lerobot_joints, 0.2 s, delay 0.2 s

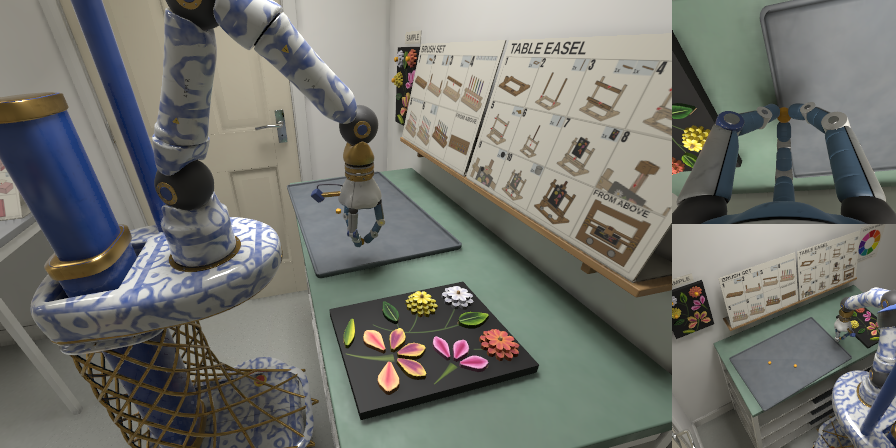R joints 30 16 21 124 -8 42 -58, 415 -69 84, 0 1 -100, 58 81 0, 13, tips 0 -14 147, 13 7 147, -13 7 146. Torso joints 528. Base. Camera 260 -673 470, 14 86 -49, 98 -20 -6
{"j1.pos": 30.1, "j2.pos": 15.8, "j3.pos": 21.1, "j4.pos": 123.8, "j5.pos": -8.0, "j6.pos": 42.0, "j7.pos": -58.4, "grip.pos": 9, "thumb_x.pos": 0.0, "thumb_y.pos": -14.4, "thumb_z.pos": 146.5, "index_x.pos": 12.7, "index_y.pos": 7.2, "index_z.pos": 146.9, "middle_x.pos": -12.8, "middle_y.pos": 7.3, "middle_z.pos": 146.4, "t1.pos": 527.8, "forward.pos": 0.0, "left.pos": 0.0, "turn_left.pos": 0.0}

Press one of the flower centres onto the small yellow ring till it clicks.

{"j1.pos": 37.1, "j2.pos": 25.0, "j3.pos": 16.9, "j4.pos": 108.9, "j5.pos": -9.8, "j6.pos": 47.3, "j7.pos": -65.0, "grip.pos": 0, "thumb_x.pos": 0.0, "thumb_y.pos": -11.8, "thumb_z.pos": 145.8, "index_x.pos": 9.2, "index_y.pos": 5.4, "index_z.pos": 145.3, "middle_x.pos": -10.8, "middle_y.pos": 5.4, "middle_z.pos": 145.4, "t1.pos": 527.9, "forward.pos": 0.0, "left.pos": -0.2, "turn_left.pos": 0.0}
